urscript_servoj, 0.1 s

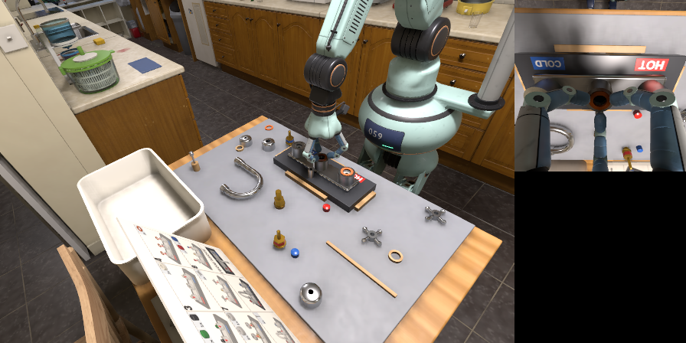R joints 1 22 123 0 30 -63, 402 -8 949, 0 0 -100, 48 88 0, 30, tips 0 -24 132, 20 11 132, -19 11 132. Torso joints 314. Base. Camera 896 406 1472, -41 -63 -66, -77 62 -12
servoj([0.0198, 0.3852, 2.1425, 0.0071, 0.5260, -1.0922])
rq_move(201)
set_thumb([0.000, -0.024, 0.132])
set_index([0.020, 0.011, 0.132])
set_middle([-0.019, 0.011, 0.132])
set_torso([0.314])
set_base([0.000, 0.000, 0.0000])

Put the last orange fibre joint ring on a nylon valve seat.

servoj([0.0191, 0.3631, 2.1392, 0.0067, 0.5518, -1.0910])
rq_move(185)
set_thumb([0.000, -0.028, 0.132])
set_index([0.024, 0.014, 0.132])
set_middle([-0.024, 0.013, 0.132])
